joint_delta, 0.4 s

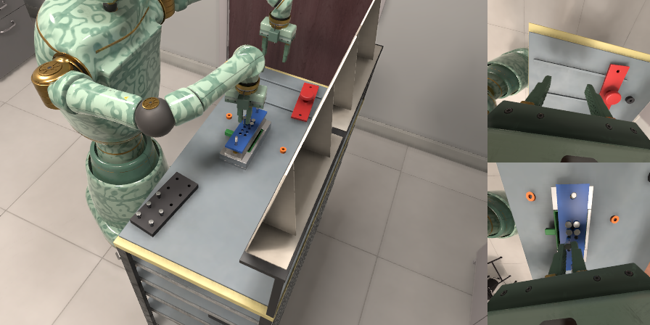R joints 108 9 -88 80 -122 116 -68, 518 5 124, 0 0 -100, 98 20 0, 12. L joints 99 62 -75 106 140 -129 0, 484 332 129, -1 -1 -100, 100 -1 -1, 65. Torso joints 251. Base. Camera 845 -808 984, -23 59 -77, 91 41 4

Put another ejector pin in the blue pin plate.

R496500499498498495500497 B500500500
